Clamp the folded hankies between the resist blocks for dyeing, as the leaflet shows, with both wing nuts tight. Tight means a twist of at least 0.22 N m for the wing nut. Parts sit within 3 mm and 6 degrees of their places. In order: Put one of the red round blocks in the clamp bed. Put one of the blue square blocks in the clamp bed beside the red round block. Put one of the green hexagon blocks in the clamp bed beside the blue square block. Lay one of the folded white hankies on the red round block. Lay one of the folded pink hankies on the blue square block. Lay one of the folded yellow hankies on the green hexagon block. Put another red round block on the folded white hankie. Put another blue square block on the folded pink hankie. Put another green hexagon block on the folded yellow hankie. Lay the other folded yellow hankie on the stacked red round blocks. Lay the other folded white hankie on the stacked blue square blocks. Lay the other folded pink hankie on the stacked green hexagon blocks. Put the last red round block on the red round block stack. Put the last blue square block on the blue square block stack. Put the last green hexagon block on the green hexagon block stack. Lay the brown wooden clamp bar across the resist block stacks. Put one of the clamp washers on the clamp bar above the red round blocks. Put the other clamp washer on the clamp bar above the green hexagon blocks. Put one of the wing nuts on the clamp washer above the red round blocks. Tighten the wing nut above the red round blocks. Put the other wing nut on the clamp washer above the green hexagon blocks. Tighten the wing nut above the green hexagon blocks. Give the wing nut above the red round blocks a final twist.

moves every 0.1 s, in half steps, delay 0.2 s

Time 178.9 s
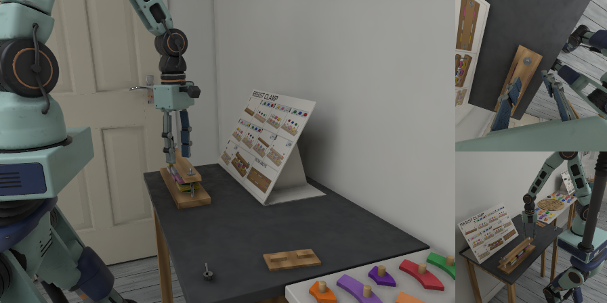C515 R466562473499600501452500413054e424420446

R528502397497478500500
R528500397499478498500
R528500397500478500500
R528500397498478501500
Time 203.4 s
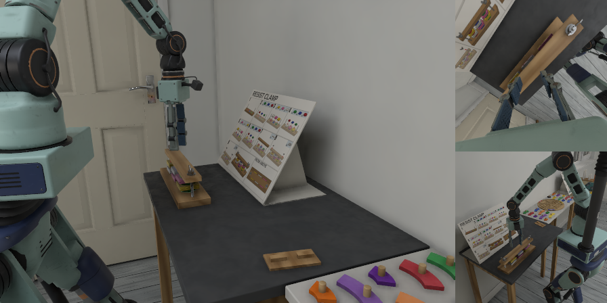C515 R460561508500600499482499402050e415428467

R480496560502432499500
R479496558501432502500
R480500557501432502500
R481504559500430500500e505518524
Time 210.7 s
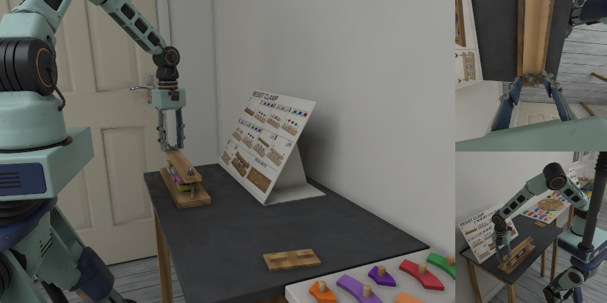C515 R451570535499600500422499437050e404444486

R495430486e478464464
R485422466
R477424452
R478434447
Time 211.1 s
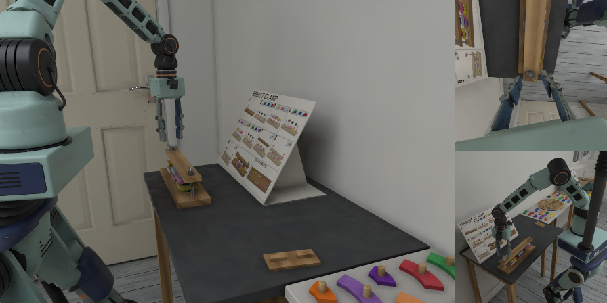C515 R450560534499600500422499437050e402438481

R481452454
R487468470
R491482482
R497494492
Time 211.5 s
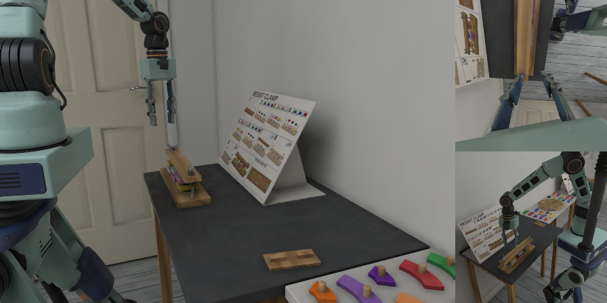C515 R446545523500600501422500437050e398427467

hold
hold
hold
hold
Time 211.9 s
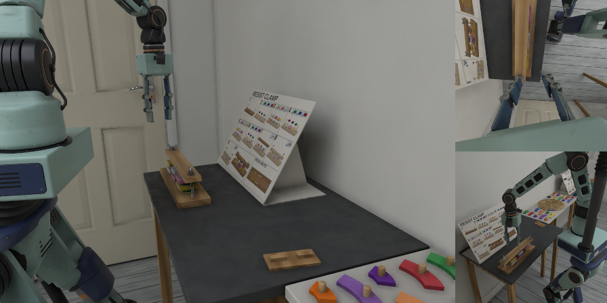C515 R445543521499600500422499437050e398425464

hold
hold
hold
hold
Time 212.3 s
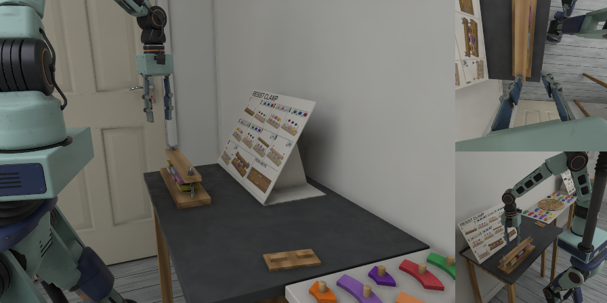C515 R445543521499600500422499437050e398426464

hold
hold
hold
hold
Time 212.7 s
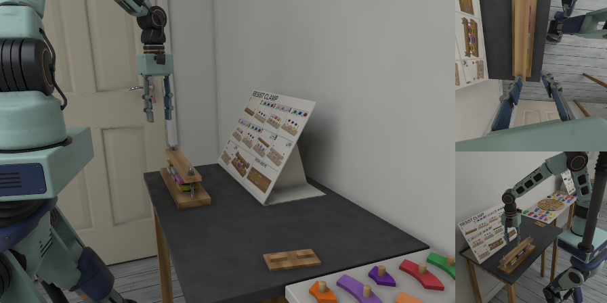C515 R445543521499600500422499437050e398426464

done
